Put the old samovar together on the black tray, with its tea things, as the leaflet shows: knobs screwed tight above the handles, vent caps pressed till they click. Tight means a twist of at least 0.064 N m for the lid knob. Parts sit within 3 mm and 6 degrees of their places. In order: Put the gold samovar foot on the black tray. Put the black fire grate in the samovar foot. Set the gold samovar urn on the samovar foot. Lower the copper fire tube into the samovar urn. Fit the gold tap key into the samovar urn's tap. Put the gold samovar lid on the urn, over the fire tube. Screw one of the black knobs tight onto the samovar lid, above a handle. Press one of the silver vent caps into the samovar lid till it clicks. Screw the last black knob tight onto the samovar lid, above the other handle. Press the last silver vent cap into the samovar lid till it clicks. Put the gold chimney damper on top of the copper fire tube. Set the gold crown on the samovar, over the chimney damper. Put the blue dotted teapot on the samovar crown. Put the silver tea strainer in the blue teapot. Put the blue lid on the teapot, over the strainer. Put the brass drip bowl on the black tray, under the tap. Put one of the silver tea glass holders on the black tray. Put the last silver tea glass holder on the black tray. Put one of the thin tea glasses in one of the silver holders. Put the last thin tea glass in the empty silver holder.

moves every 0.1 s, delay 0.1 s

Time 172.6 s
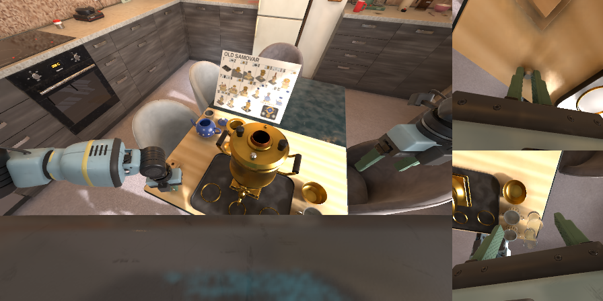C554 R594581298500600500600500502088e645536241 L446647307499600501599501512016e380561280 E500554

L508462503e499481506
L514455506e504478510
L519452508e509479513
L522453509e512480515
L523455509e515481516
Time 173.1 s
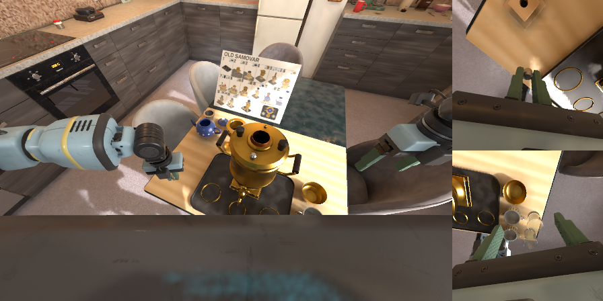C554 R594581298500600500600500502088e645536241 L452623310499600501599501512016e381552284 E500554

L524454509e517479516
L525455509e519478516
L527456509e522479516
L529456510e524479515
L529458510e526479514
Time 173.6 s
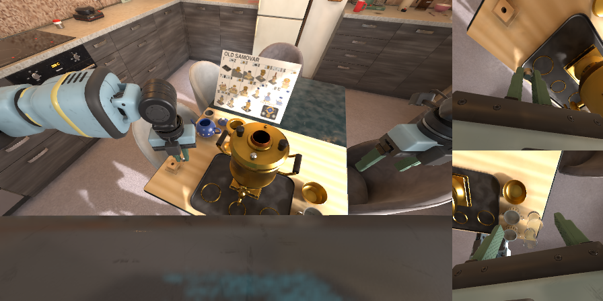C554 R594581298500600500600500502088e645536241 L466598315499600501599501512016e391540293 E500554

L530460510500501499500e529480514
L532461510e530479513
L535462511
L537463511
L539466511
